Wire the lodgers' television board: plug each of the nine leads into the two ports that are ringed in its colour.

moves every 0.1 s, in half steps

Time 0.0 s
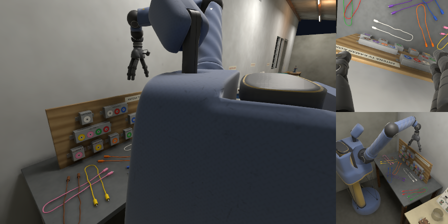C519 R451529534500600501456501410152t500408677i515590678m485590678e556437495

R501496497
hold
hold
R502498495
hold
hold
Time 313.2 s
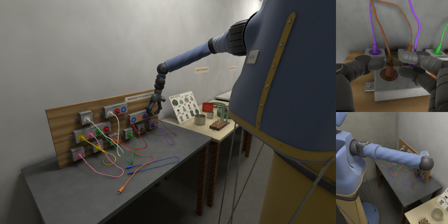C519 R471607561477597495439482423022t500477658i515522660m485522660e589478577

R553476409499492498500
R519488388501480497500
R486498379501472497500e442516503
R471504379500466496500e424524502
R468504383500464496500
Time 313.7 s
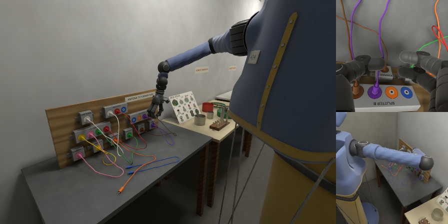C519 R475604536479598493452484414022t500477658i515522660m485522660e584479577

R472504383502462495500
R475502384503458497500
R476502386503456497500
R475502388504456498500
R474504391504454498500
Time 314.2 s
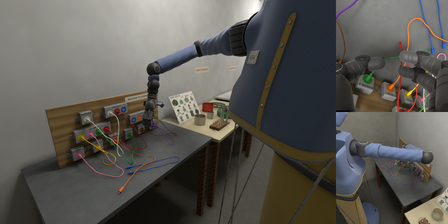C519 R466606502486599489491488401022t500477658i515522660m485522660e557484575

R475506393503454497500
R474504391504454498500e390520467
R476504392504452498500
R475502393504452500500
R476506392504454500500
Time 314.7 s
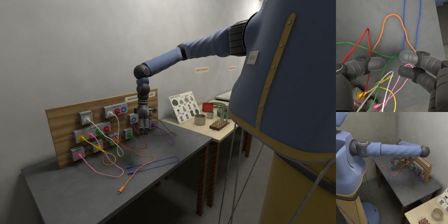C519 R459608474493599489535492407022t500477658i515522660m485522660e526491565

R476506392504454500500
R476508392504454500500
R474510391504454500500e395518430
R474514391503456503500e398514422
R476518390503456503500
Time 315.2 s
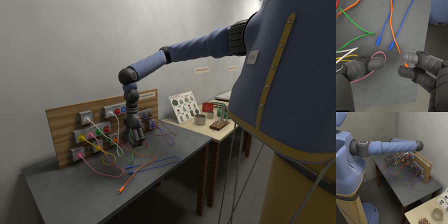C519 R451612445497600491571496429022t500477658i515522660m485522660e495496545

R478526391503458503500
R475536395503460503500
R480556408503464503500
R484578428502468504500e450546426
R492588453502472504500e469544448
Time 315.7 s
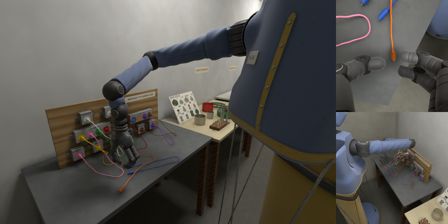C519 R444626419499600494591498459022t500477658i515522660m485522660e474506521

R499586478500478504500e488542470
R502574495499486503500e501538488
R503556503e507534497
R503534501
R502514499
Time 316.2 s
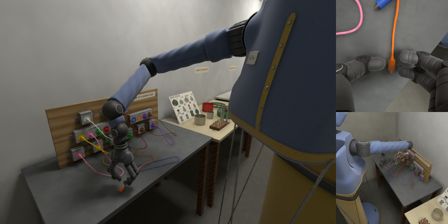C519 R444644416499600494595499470022t500477658i515522660m485522660e472515516

R502500499
hold
hold
hold
hold
hold
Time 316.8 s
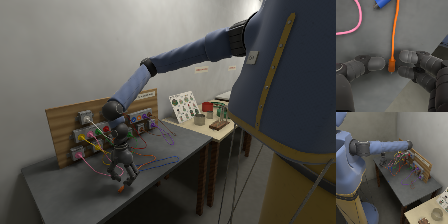C519 R444644416498600494595500470022t500477658i515522660m485522660e472515516

R504496500
hold
hold
R501498497
R501500497
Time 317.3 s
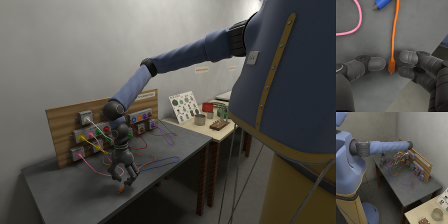C519 R444644416498600494595500470022t500477658i515522660m485522660e472515516

R502510495
R502522490
R501526488
R500526491
R499520494
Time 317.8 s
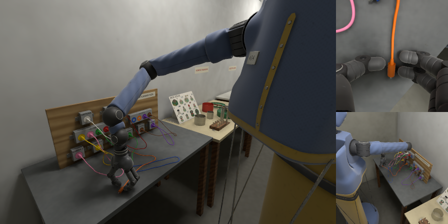C519 R444650415499600494595499470022t500477658i515522660m485522660e472519513

R501514497
R503506497
R504500498
Ri500500501
R502500499
Rt500504500i500497501m500496500
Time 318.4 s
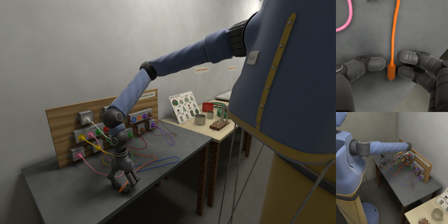C519 R444652414499600494595500470021t500477658i515521659m485522660e471520513

Ri500496501m500495500
Rt500504500
Rt500503500i500496501m500495500
Rt500503500i500496501m500495500
Ri500496501m500495500
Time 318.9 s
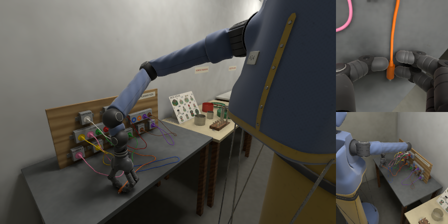C519 R443652414499600494595500470009t500483658i515515659m485515660e471520513

Rt500503500i500496501m500495500
Rt500499500i500496501m500501500
Rt500498500i500496501m500501500
Ri500496500
Ri500496501
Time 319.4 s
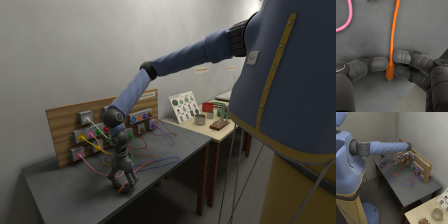C519 R444652414499600494595500470007t500482658i515509659m485514660e472520513

Ri500496501
Ri500496501
Ri500496501
Rt500501500i500501500m500499499
Rt500506498i500498499m500495498
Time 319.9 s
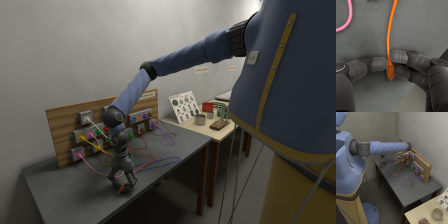C519 R443652414498600494595500470005t500482658i515506659m485514660e471520513

R502496499t500504499i500499500m500497499
R502480499i500499500
R503458501500502500500t500503499m500497499
R508430507501508502500t500503499i500498499m500497499e503462521
R514410516501516502500t500504499i500497499
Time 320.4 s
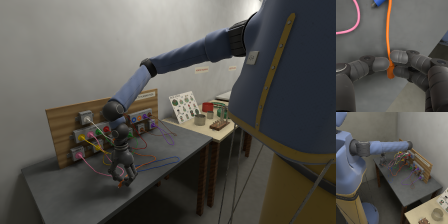C519 R444641416497600494594501466002t500484658i515506660m485513660e472515515

R527410538501524502500t500504498m500496498
R538420559500530500500t500505498i500496498
R547432573500536500500m500495498
R550442578501538502500t500506497i500496498m500494498
R548450579503540501500i500495498e563464574
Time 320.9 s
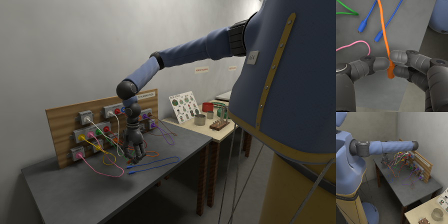C519 R455623434493600495579502439001t500485658i515505660m485513660e484505534

R546456580503542501500t500507496i500495497m500493497
R544462581503544501500t500508496i500494497
R543468584503546501500m500492497
R541472584503546501500t500509495i500494496m500492496
R538476586503546501500i500493496m500491496
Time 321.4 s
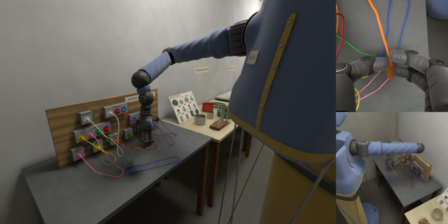C519 R465615454491600499550504414001t500485659i515504660m485512660e504498552

R537480589505548502500t500510495e579472556
R535484590505548502500
R532486589504546500500t500511494i500493496m500490496
R529490590503546501500
R527492591503546501500t500512493i500491495m500489495
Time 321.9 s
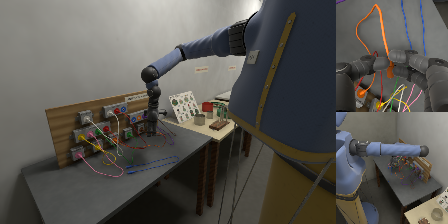C519 R475611482490599507504507400000t500485659i515503660m485512661e526492565

R524492595504546500500
R519490597504546500500t500513492i500491494m500488494
R508488598504544500500t500514492i500490494
R489484595504542500500t500512492i500491494m500489494
R469482591504540500500
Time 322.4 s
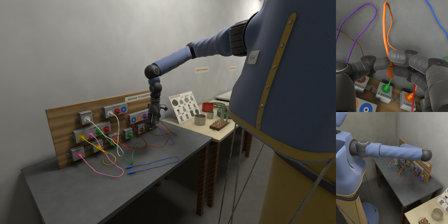C519 R476608509494599513463510407000t500485659i515503660m485512661e546487572

R445482581504538500500
R427482571504536500500t500514492i500490494m500488494
R434492577506532499500
R452504586504526500500t500516490i500489493m500486493
R466514584503516501500t500514492i500490494m500488494
